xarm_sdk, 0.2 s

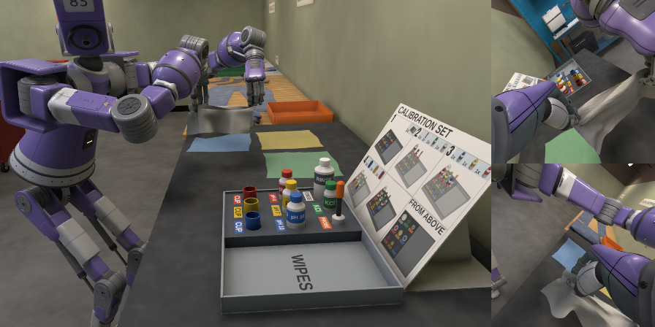R 390 119 219, 0 0 -100, -35 94 0, 0, tips 20 49 120, 19 61 124, 4 43 124, -13 49 121. L 561 182 233, 0 0 -100, -35 94 0, 0, tips 15 -46 123, 22 -50 126, 3 -45 124, -12 -47 122. Base. Camera 914 -978 480, -29 89 -36, 95 30 -3
right.set_servo_cartesian([389.5, 119.4, 219.3, 179.8, -0.1, -159.8])
right.set_gripper_position(0)
right.move_thumb(19.5, 48.9, 120.0)
right.move_index(19.5, 60.8, 124.0)
right.move_middle(4.4, 43.2, 123.6)
right.move_ring(-12.9, 48.5, 121.1)
left.set_servo_cartesian([560.9, 182.2, 232.9, 179.9, -0.2, -159.7])
left.set_gripper_position(0)
left.move_thumb(15.0, -46.4, 123.1)
left.move_index(22.1, -50.1, 125.6)
left.move_middle(3.4, -45.4, 124.4)
left.move_ring(-12.4, -46.6, 121.8)
base.move(0.0, 0.0, 0.0)

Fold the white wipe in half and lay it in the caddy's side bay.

right.set_servo_cartesian([400.9, 102.9, 234.3, 179.9, -0.2, -159.8])
right.move_thumb(21.0, 75.4, 102.9)
right.move_index(19.8, 41.0, 115.8)
right.move_middle(5.3, 33.6, 118.0)
left.set_servo_cartesian([572.3, 165.7, 248.9, 180.0, 0.0, -159.7])
left.move_thumb(21.1, -83.3, 99.2)
left.move_index(17.5, -22.9, 110.9)
left.move_middle(5.7, -34.9, 117.9)
left.move_ring(-12.4, -46.5, 121.8)
base.move(0.0, 0.1, 0.0)
